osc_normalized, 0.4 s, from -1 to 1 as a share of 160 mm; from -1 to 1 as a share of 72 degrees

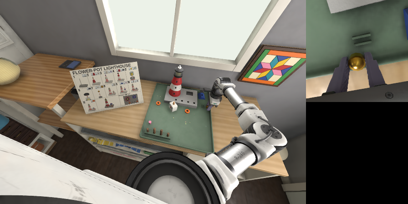R 833 -192 35, 0 -1 -100, 100 9 0, 27. Base. Camera 242 24 697, 60 20 -78, 32 -95 0

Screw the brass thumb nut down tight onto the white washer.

[0.070, 0.264, 0.416, 0.003, -0.001, 0.028, 1.00, 0.000, 0.000, 0.000]
